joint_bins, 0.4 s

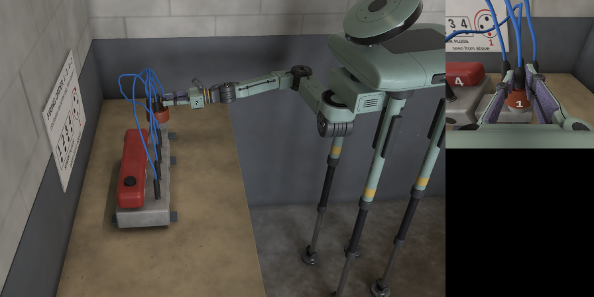R joints 99 89 -88 115 17 -28 -106, 803 -336 178, 98 -18 -11, -18 -98 0, 21. Torso joints 579. Base. Camera 1009 1198 1091, -22 -77 -60, -96 27 2

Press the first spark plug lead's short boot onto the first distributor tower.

128 126 128 128 126 128 128 76 128 128 128 128
